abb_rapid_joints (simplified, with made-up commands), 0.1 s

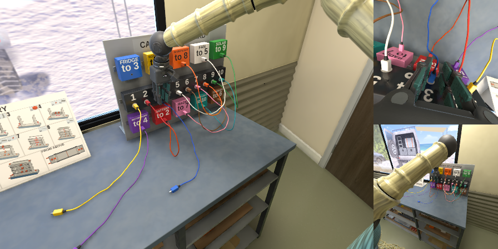R joints 123 31 38 83 -61 -57 39, 902 -268 1065, 16 -1 -99, 8 100 0, 26. Torso joints 706. Camera 231 162 1439, 64 -54 -55, -66 -75 -3
MoveAbsJ [123.4,30.7,37.7,83.5,-60.7,-56.9,39.0], v10, fine, tool0;
g_MoveTo 26.0;
Set_torso [705.8];

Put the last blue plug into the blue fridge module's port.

MoveAbsJ [126.1,34.0,39.4,88.5,-62.2,-58.2,32.3], v200, fine, tool0;
